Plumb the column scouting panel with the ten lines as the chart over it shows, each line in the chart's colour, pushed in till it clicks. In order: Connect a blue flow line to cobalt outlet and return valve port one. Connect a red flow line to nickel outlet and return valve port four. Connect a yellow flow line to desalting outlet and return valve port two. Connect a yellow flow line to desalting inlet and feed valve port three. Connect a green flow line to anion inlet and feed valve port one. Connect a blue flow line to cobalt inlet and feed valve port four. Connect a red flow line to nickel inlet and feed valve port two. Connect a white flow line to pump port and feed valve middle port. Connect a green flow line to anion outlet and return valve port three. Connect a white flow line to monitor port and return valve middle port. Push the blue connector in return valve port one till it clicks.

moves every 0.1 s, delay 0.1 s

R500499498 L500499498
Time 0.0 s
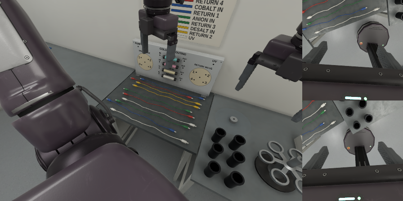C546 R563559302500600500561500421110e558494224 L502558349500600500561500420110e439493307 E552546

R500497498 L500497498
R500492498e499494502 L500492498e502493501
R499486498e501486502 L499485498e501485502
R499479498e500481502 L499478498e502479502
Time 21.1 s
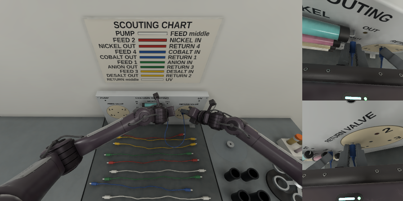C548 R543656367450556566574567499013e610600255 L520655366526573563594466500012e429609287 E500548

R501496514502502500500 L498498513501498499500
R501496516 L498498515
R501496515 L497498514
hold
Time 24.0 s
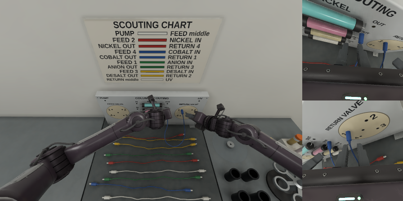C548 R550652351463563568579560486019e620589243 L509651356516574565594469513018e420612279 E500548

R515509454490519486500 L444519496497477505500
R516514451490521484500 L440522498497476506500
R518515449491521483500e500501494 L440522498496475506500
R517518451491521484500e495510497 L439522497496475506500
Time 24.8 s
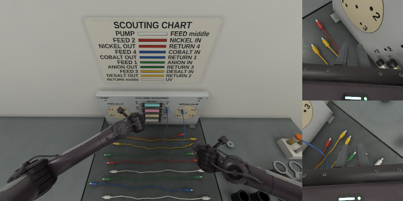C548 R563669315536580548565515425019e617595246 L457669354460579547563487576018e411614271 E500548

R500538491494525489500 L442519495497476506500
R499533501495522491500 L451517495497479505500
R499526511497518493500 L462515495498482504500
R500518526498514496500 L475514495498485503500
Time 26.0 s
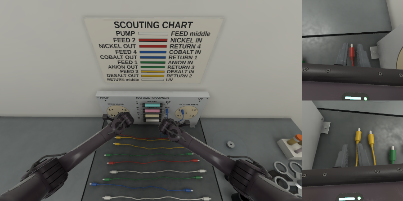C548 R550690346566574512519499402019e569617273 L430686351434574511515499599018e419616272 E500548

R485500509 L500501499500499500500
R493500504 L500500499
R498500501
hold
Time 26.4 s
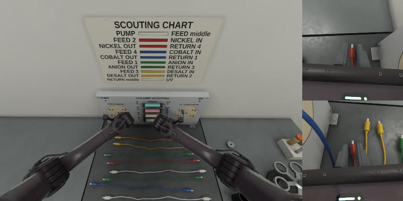C548 R546690349566574512519500402019e564616276 L430686351434574510515499599018e420616273 E500548

R500499499500501500500
hold
hold
hold
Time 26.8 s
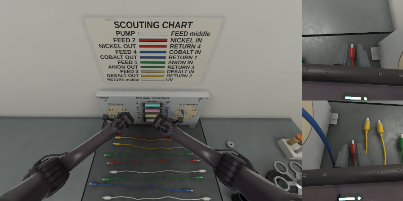C548 R546690349566574512518500402019e563616276 L430686351434574510515499599018e420616273 E500548

hold
R502499499 L501499499500499500500
R503500499 L502499499
R502500500 L502498499500500500500
hold
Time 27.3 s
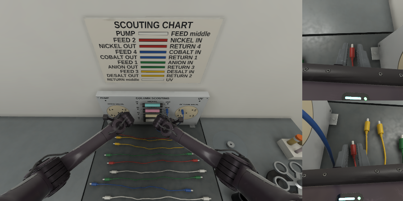C548 R546690349566574512518500402019e563616276 L430686351434574510514499599018e420616273 E500548

L500499499
hold
L501500499
R501500498 L501503499500499500500
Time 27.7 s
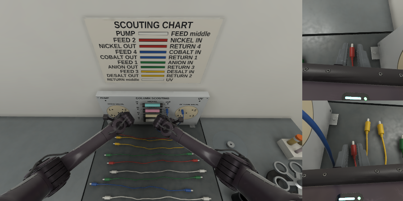C548 R546690349566574512518500402019e563616276 L430686351434574510514500599018e420616273 E500548

R500501498 L502507499500497500500
R500504498 L502512499500495500500
R500506498501499501500 L502514500500495500500
R501508498 L501514499
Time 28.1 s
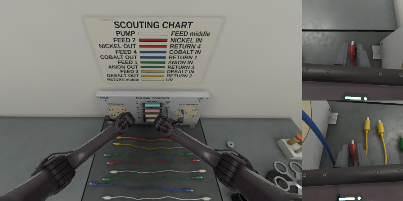C548 R546692349565575513519500402019e563617276 L431691351433574505508500600018e426616275 E500548

R501509498500500500500 L501511498500499500500
R500507498 L501507499
R499504499 L501504500
L500501499
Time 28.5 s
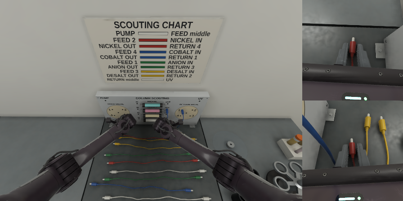C548 R546695349565575513519500402019e561617276 L431696351433574505507500600018e429616276 E500548

hold
hold
R501499499500500500481 L500499499500500500481
hold
L500499499
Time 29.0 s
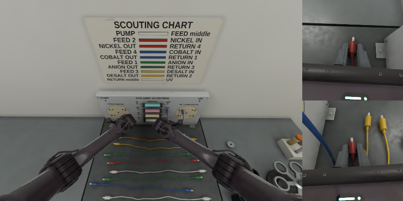C548 R546695349565575513519500402019e561617276 L431696351433574505507500600018e429616276 E500548

hold
hold
hold
hold
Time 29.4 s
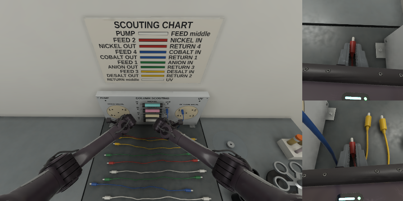C548 R546695349565575513519500402012e561617276 L431696351433574505507500600012e429616276 E500548

hold
R500497495 L500496496
R500494491501499501500 L500493493500501500500
R500491484502497502500 L500490488501503499500
R500487477502496502500 L501487482501505499500
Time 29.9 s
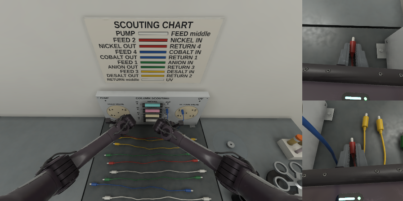C548 R546693345564575515521502402012e566618273 L431693348434575506509500600012e424617272 E500548

R499485470503494503500 L500485474501507499500
R498485466504492504500 L500484467502509499500
R498486463505490505500 L501485460502512498500
R497486462506488507500 L503486457503515497500
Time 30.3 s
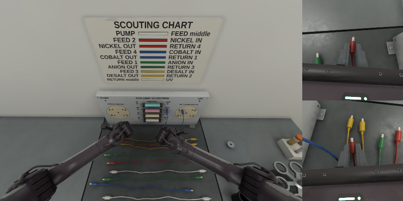C548 R545687331556578527532509406012e583617264 L431687335437576518524497597012e408617261 E500548

R497485465506486508500 L508485459504517497500
R498483471506485509500 L515483466504518497500e467479488
R501482484506483510500 L527479481505519497500
R504479496506482512500 L538476495507521496500
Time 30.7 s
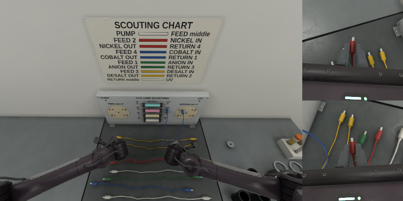C548 R545680320537581546551524417012e603607260 L438679321449577539549488586012e393607257 E500548

R506476506506481513500e538470477 L548473506508522496500
R507475512506480513500e535467475 L554471512508522496500
R507474513506480513500e531465476 L556469515508523495500
R506476512507480513500 L555469515508523496500
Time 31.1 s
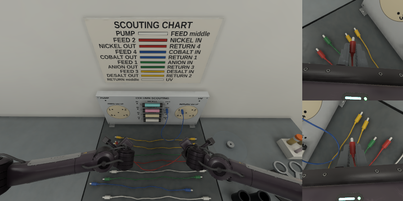C548 R547669324505580560566542438012e617592249 L460667325472573562574475563012e392597273 E500548

R504480513507481512500 L554470514507521496500
R503486516507483511500 L554470515505520496500
R503495519508485510500 L553471516502519497500
R501500521509487508500 L552471518500517498500
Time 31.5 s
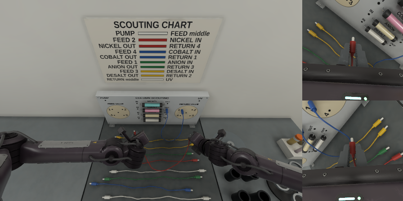C548 R549663331476572565571559462012e624580245 L484653332496569573588467535012e399594284 E500548

R500503520510488508500 L552471518499517499500
R500505520510488508500 L551471518500517499500e530524499
R500506521509489507500 L548474518500515499500e533518504
R497506522508490506500 L544479520499514499500e534514506
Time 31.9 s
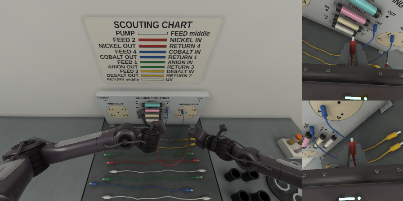C548 R550666341456558569569571484012e622583246 L507642341515569570593467513012e412605283 E500548

R492507524507491505500 L535489523499512499500
R487508525506493504500 L525498525500509499500
R485508523504495503500 L515505524501505499500
R487507520502497502500 L506508521501503499500
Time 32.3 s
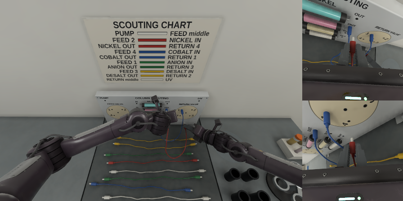C548 R545670351445549568565576498012e616592251 L519640351525570567594466500012e421605287 E500548

R492503514 L501505514
R496500507 L500502507
R499500501 L500500502500500500500
hold
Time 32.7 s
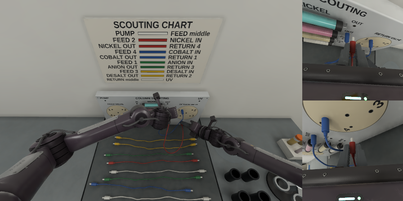C548 R543671356444548567564577499012e614595254 L521642356526569567594466499012e423603289 E500548

R499499499
hold
hold
hold
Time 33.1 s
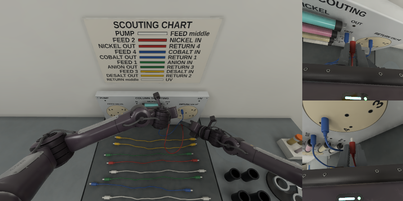C548 R543671356444548567564577499012e614595254 L520642356526570567594466499012e423604289 E500548

R498499499 L498499498
L497499498
R498499499
hold
hold
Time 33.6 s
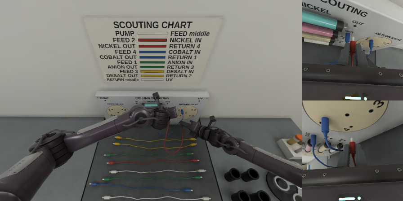C548 R543671356444548567564577499012e614595254 L520642356526570567594466499012e422604288 E500548

hold
hold
R500498504500499500500 L500499505
R500498510 L501499510
R500499513 L501499513
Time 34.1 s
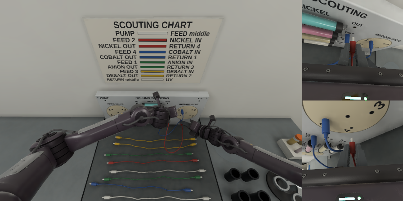C548 R543671358443548567564577499012e613595256 L520642358526570567594466499012e423603289 E500548

R499499513 L500500513
R499499510 L499499510
R499499506 L499498506500500500500
R499498504 L499498505e504496505
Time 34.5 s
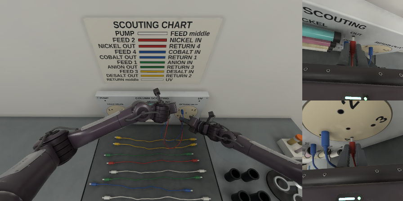C548 R543671363443548567564577499012e611597258 L521642363526570567594466499012e425603290 E500548

R500497505 L499498505
R500497507501500500500 L498499506
R500497509 L498499508
R500497511502501500500 L498499510
